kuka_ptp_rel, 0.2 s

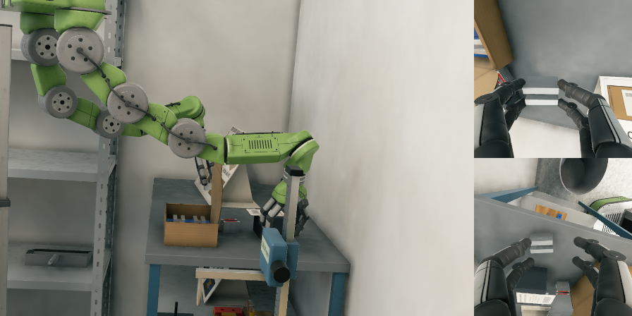R joints 22 45 5 46 57 -124 -151, 629 -353 83, 2 25 -97, -99 11 0, 66, tips 18 -41 147, 18 41 147, -18 41 147, -18 -41 147. L joints 0 18 39 50 55 -116 -70, 647 126 124, 19 -28 -94, 40 90 -19, 49, tips 19 14 147, 18 -51 147, -18 -51 147, -18 14 148. Torso joints 807. Base. Camera -372 -1724 537, 51 84 -15, 86 -51 8

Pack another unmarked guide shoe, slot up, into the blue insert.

R: PTP_REL {A1 0.05, A2 0.39, A3 -0.32, A4 -0.40, A5 -0.23, A6 0.40, A7 -0.35}
R: GRIP(66.6)
L: PTP_REL {A1 1.33, A2 -12.43, A3 7.86, A4 8.63, A5 0.59, A6 -0.33, A7 11.83}
L: GRIP(34.3)
